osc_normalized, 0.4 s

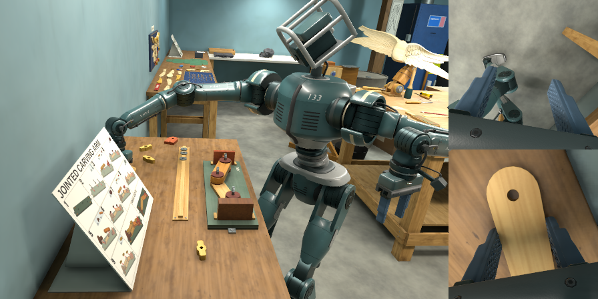R 603 -432 16, 12 8 -99, 55 -84 0, 50. L 272 420 157, 0 0 -100, 94 -34 0, 60. Base. Camera 1149 627 631, -67 -63 -38, -70 71 6

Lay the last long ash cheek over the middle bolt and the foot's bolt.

[-0.052, 0.054, 0.197, 0.001, -0.001, 0.029, 0.26, 0.000, 0.000, 0.000, 0.000, 0.000, 0.000, -0.09, 0.000, 0.000, 0.000]
